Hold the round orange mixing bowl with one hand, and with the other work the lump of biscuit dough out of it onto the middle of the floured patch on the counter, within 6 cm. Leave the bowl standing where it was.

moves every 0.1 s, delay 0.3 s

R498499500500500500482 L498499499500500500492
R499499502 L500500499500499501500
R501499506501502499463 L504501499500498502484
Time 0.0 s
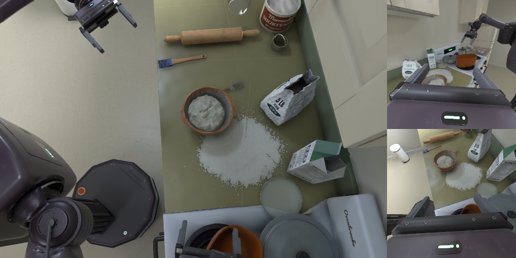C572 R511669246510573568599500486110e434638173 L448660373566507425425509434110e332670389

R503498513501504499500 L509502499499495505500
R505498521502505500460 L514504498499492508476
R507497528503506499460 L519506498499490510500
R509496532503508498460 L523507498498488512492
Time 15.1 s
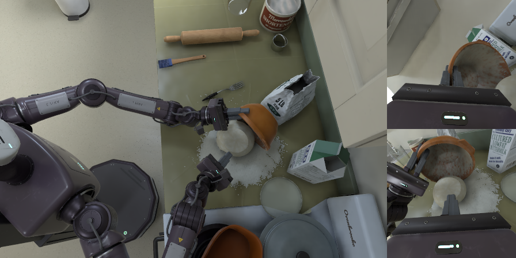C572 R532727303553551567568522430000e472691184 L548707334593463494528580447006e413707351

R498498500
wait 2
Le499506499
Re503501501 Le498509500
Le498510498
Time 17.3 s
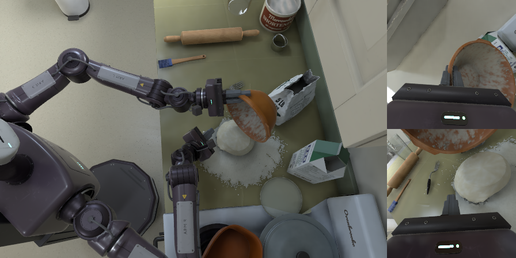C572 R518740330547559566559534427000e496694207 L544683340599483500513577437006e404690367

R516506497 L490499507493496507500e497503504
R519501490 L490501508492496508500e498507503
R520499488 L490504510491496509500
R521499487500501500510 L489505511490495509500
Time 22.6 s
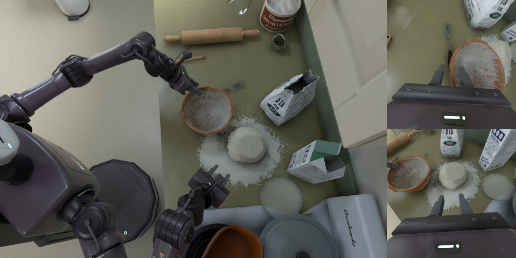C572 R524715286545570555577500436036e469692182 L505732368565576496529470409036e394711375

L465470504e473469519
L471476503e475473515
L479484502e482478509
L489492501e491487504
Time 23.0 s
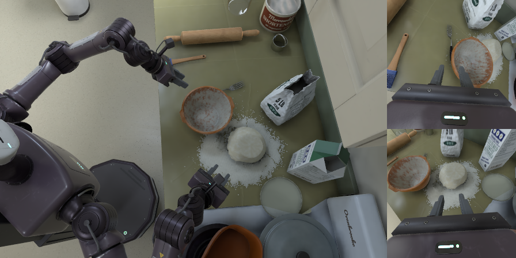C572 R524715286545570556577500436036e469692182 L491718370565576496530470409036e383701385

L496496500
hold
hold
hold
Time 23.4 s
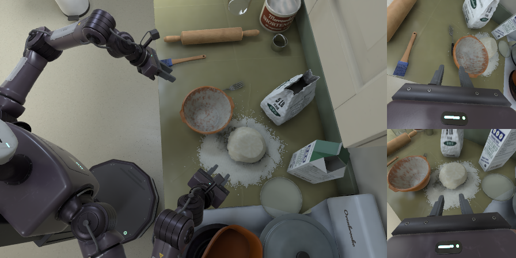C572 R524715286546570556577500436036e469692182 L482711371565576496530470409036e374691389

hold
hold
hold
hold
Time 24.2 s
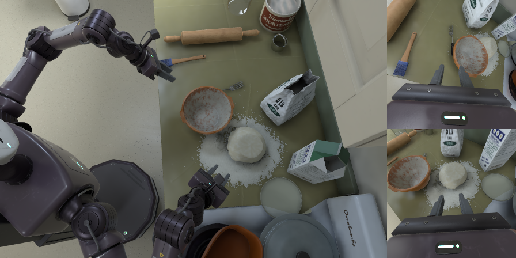C572 R524715286546570555577500436036e469692182 L482711371565576496529470409036e374691389

hold
hold
hold
hold
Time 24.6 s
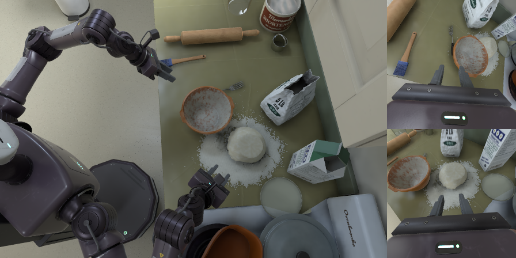C572 R524715286546570555577500436036e469692182 L482711371565576496529470409036e374691389

done
